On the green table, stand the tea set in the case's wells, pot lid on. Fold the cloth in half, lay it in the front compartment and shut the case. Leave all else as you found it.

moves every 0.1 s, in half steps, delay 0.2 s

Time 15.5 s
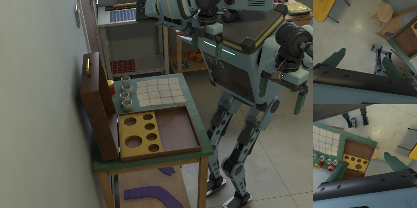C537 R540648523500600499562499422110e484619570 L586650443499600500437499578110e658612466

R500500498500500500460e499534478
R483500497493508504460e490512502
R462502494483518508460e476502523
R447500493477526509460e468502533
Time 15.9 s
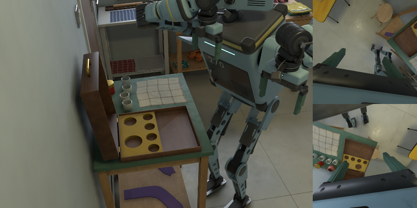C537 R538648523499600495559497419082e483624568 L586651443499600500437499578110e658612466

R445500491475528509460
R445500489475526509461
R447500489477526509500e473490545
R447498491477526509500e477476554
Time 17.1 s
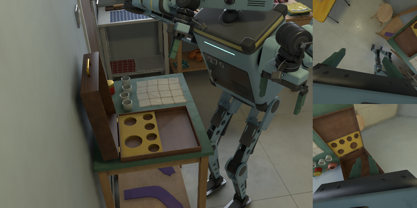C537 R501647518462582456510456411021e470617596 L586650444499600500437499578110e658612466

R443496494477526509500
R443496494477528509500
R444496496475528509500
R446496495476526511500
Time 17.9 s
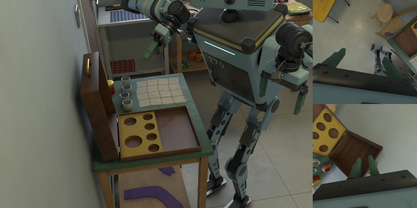C537 R477646516433557452486427433021e466620603 L586650444499600500437499578110e658612466

R446496497477528509500e498502500
R446496497475526509500
R446496497475526509500
R445500500477526509500
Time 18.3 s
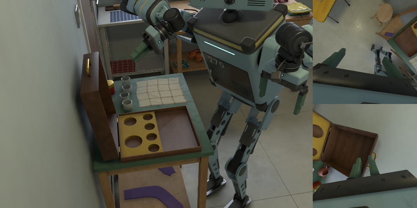C537 R465645516421544458479415451021e465622603 L586650443499600500437499578110e658612466

R447500499478528511500e501504487
R446500497476528511500e506494489
R448500497475526509500e512482489
R449500499475526509500e513484485
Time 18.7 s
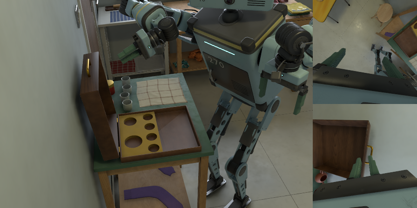C537 R454645516411532467478408468021e465623601 L586650443499600500437499578110e658612466

R449500499475526509500e512488481
R449504499477526509500e513490477
R451504498479526509500e513492475
R467504499485518507500e510494481
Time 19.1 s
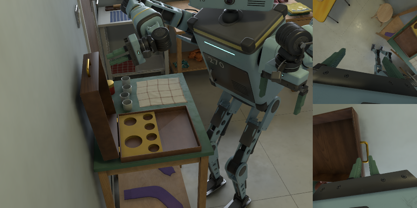C537 R443645516404521481481402490021e468620597 L586650444499600500437499578110e658612466

hold
hold
hold
R477502497
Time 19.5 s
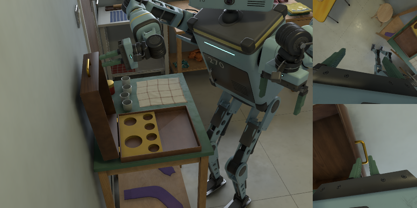C537 R439646516402517487483401498021e469619595 L586650443499600500437499578110e658612466

R451504492
R434510489500500498500
R434512489
R445510493
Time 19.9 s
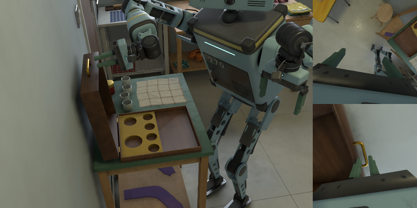C537 R428647514402518487482402498021e468621595 L586650443499600500437499578110e658612466

R462506496
R481502498
hold
hold
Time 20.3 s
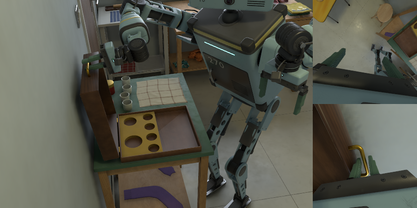C537 R421648514402518487483402498021e466624596 L586650443499600500437499578110e658612466

R502500500500500500479
hold
hold
hold
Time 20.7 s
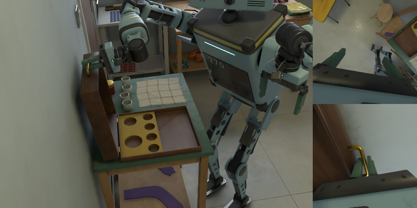C537 R421648514402518487482402498010e466624596 L586650444499600500437499578110e658612466

R504498499
R529496504503500493500
R563492507505500487500
R590494511506498480500
R605498514505498476500e516472497
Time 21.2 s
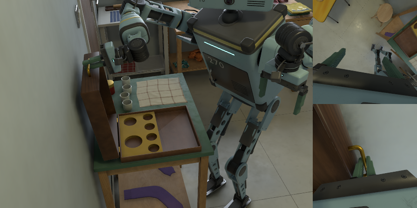C537 R427648514403523487477403498010e467622596 L586650444499600500437499578110e658612466

R612504515507500474500e518474490
R614510515507500474500e521476483
R612518515507500474500e529466482
R614524515507500474500e537456480
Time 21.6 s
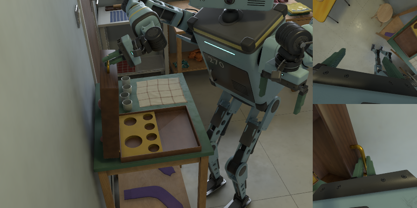C537 R447648517408538487462407496010e470617595 L586650444499600500437499578110e658612466

R611532513507500474500e536462478
R607538514507500474500e527482474
R607546512506500472500e527486472
R605552512506498472500e529486471
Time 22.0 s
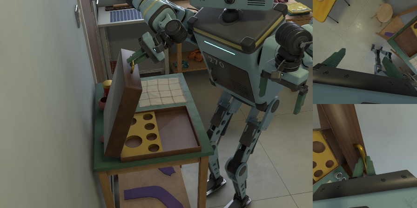C537 R470653520417555489446416494010e477610591 L586650444499600500437499578110e658612466

R599558512506500472500e522498467
R596564510504500472500e512512463
R594570509504500472500
R590576509504500471500
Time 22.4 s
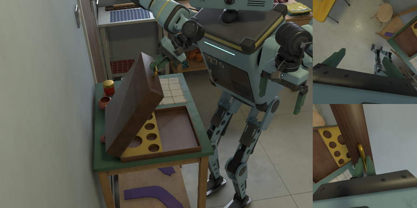C537 R495666524431572491429430491010e481609584 L586650444499600500437499578110e658612466

R584582509504500471500
R577586508504500472500
R572590509504500472500
R567596508504500471500
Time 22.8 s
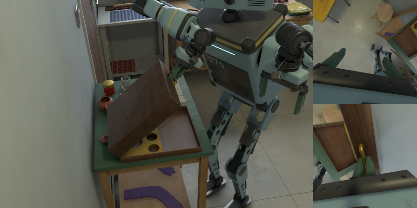C537 R511681526444583493418444489010e482617574 L586650444499600500437499578110e658612466

R561598507504500471500
R555600507502500473500e495566468
R548604506502500473500e488580474 Le498498500
R542604505504502472500e484594481
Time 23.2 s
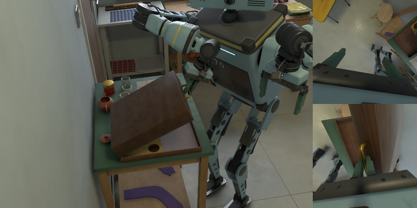C537 R526704528464593495408464487010e481631566 L586650444499600500437499578110e658612466

R531592504503502477500e482580492
R523578503502502481500e489560496
R515562501501502485500
R509548502501502487500
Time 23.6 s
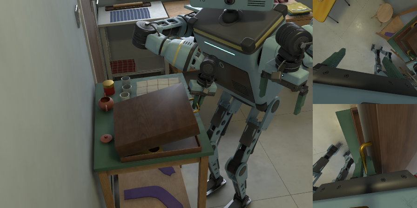C537 R533722528479598497403479486010e478647563 L586650443499600500437499578110e658612466

R504534501500502490500
R502526500500502492500
R500520500
R500516500501502496500
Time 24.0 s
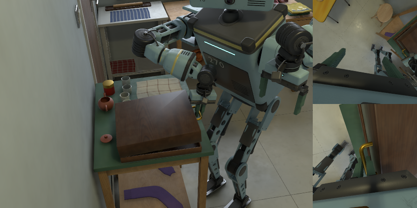C537 R536731529487599498402487486010e477654564 L586650443499600500437499578110e658612466

R498512500
R498510500
R498510500500502498500
R498510498
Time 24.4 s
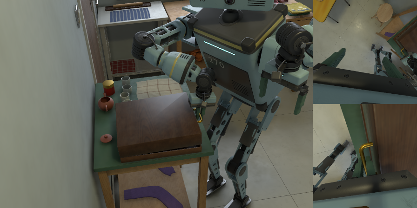C537 R536734529490599499401490486010e476656564 L586650443499600500437499578110e658612466

hold
hold
R496500499
hold
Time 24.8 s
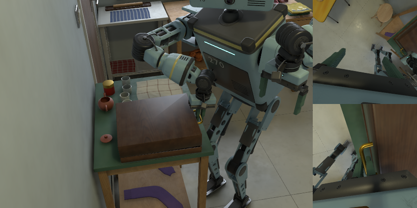C537 R536736529491600499401491486010e476657564 L586650444499600500437499578110e658612466

hold
R496502499
R496506499
R496506499
R496506499
R496506499
R496506499
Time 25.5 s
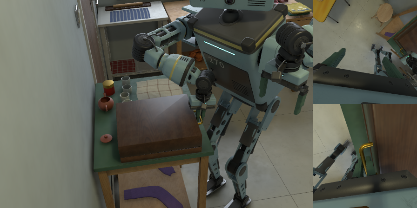C537 R536737529491600499401491486010e476658564 L586650444499600500437499578110e658612466

R496504499
hold
hold
R500500500500500500500
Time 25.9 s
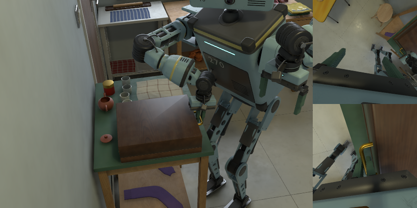C537 R537738529491600499401491486010e477659564 L586650444499600500437499578110e658612466

hold
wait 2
R498500500500500500511
hold
R500500500
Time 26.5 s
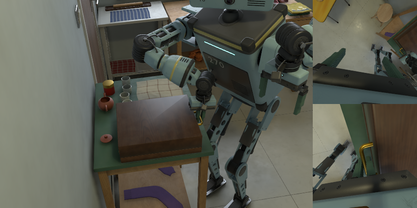C537 R537738529491600499401491486016e477659564 L586650443499600500437499578110e658612466

hold
R500498500
R500478500500502500500
R500454500
R492434500500490500500
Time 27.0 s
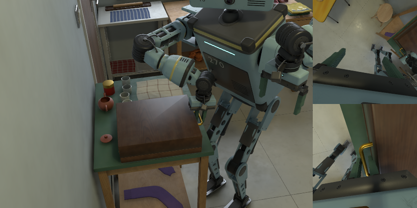C537 R536736529491600499401491487021e476658564 L586650443499600500437499578110e658612466

R481424498502476500500
R464434495504470499500
R445448491504466499500
R422468488502464502500
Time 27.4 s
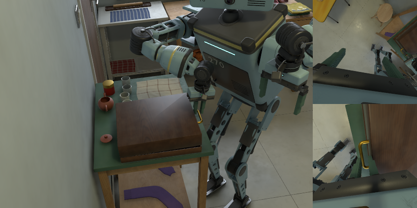C537 R532720529492600499405492470019e473649569 L586650444499600500437499578110e658612466

R403484484502464502500
R395494486502464502500e465490559
R388500483502464502500
R388502483502464502500
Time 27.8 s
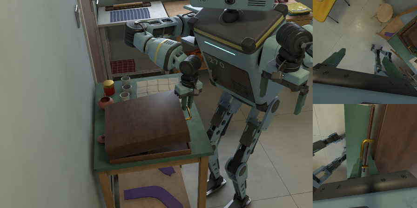C537 R516717527493600499415493448019e466646581 L586650444499600500437499578110e658612466

R367506481501466506500
R489504496500500498503e500500500
R498514498500510502500
hold
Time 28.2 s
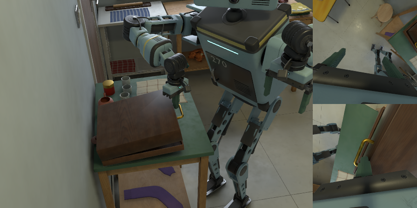C537 R509714525500600499427499431000e463647588 L588650444499600500437499578110e659612466

hold
hold
R477508497
R479508496
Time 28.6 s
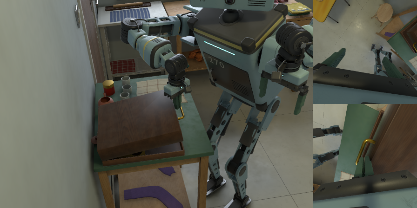C537 R512714526500600499425500433004e463647586 L587650444499600500437499578110e658612466

R481508498
R485506497
R485506497
R487506497
